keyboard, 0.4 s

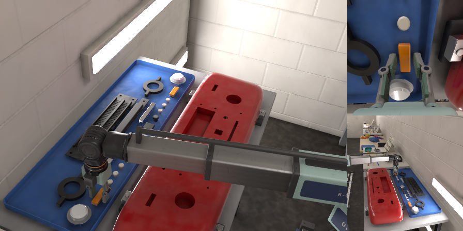R -174 995 794, 0 100 0, 92 0 -38, 34. Base. Camera 1006, 4 64 77, 100 -6 0

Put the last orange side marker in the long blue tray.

> d5 r63 s2
